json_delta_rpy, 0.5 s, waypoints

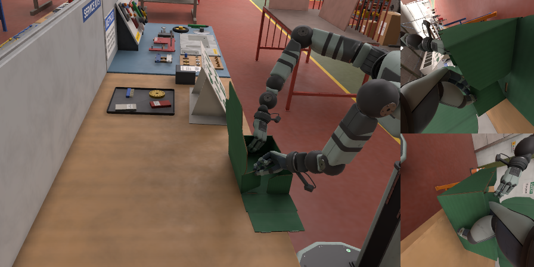R 521 -122 25, 42 -3 -91, -3 100 -5, 4, tips 12 27 104, 16 43 104, 4 44 103, -11 45 101. L 546 94 75, 84 3 -53, -3 100 1, 5, tips 10 -28 105, 20 -45 105, 4 -45 104, -8 -36 47. Base. Camera 830 1033 747, -8 -87 -49, -100 5 7

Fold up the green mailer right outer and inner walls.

{"right": {"position": {"x": -0.3, "y": 0.9, "z": -7.7}, "rotation": {"roll": 0.0, "pitch": 0.6, "yaw": 0.0}, "grip": 0.00, "thumb": {"thumb_x": 3.2, "thumb_y": 21.8, "thumb_z": -7.9}, "index": {"index_x": 0.3, "index_y": -9.2, "index_z": -4.2}, "middle": {"middle_x": 0.1, "middle_y": -2.4, "middle_z": -0.6}, "ring": {"ring_x": 0.2, "ring_y": -0.7, "ring_z": -0.6}}, "left": {"position": {"x": -22.1, "y": 73.0, "z": 52.0}, "rotation": {"roll": -3.8, "pitch": 2.7, "yaw": -2.4}, "grip": 0.50, "thumb": {"thumb_x": 2.6, "thumb_y": 16.4, "thumb_z": -0.8}, "index": {"index_x": -0.5, "index_y": -21.2, "index_z": 0.0}, "middle": {"middle_x": 0.9, "middle_y": -21.8, "middle_z": 1.0}, "ring": {"ring_x": 0.1, "ring_y": 2.0, "ring_z": 8.4}}, "base": {"forward": -0.1, "left": -0.2, "turn_left": 0.0}}
